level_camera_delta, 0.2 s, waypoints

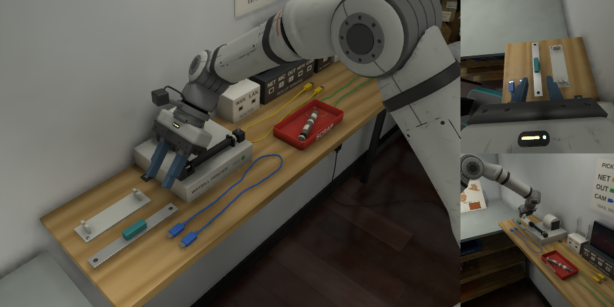R -145 542 588, -46 75 -47, -71 0 70, 38. Camera 1529, -1 64 77, 100 1 0

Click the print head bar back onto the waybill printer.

R482522479498500499500
